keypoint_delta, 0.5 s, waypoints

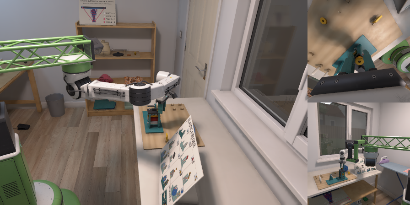R 75 698 1199, 0 100 0, -46 0 -89, 29. Base. Camera 1659, 2 47 88, 100 -3 0

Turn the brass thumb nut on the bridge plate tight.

R468499514501501500501501500 B500500500
